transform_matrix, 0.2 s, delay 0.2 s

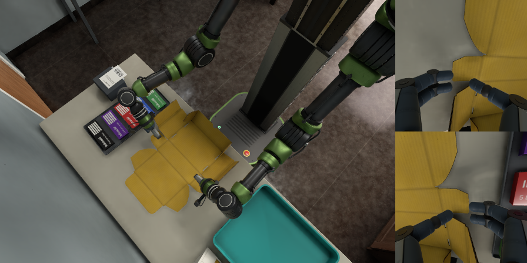R 592 -215 843, 0 21 -98, -1 -98 -21, 26, tips 0 -22 130, 12 21 131, -12 21 130. L 593 129 842, 0 -21 -98, -1 -98 21, 26, tips 0 22 129, 12 -21 131, -12 -21 130. Base. Camera 712 186 1943, -24 -23 -94, -72 69 2
right matrix: 1.000 -0.006 0.002 0.592 -0.007 -0.978 0.207 -0.215 0.001 -0.207 -0.978 0.843; gripper: 0.026; thumb: 0.000 -0.022 0.130; index: 0.012 0.021 0.131; middle: -0.012 0.021 0.130
left matrix: 1.000 -0.009 0.000 0.593 -0.009 -0.978 -0.207 0.129 0.001 0.207 -0.978 0.842; gripper: 0.026; thumb: 0.000 0.022 0.129; index: 0.012 -0.021 0.131; middle: -0.012 -0.021 0.130
base: 0.000 0.000 0.000

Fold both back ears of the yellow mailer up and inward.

right matrix: 1.000 -0.006 0.001 0.592 -0.006 -0.978 0.206 -0.213 0.000 -0.206 -0.979 0.801; middle: -0.012 0.022 0.131
left matrix: 1.000 -0.008 -0.001 0.594 -0.008 -0.978 -0.207 0.127 0.001 0.207 -0.978 0.802; thumb: 0.000 0.022 0.130; index: 0.012 -0.021 0.130; middle: -0.012 -0.022 0.130
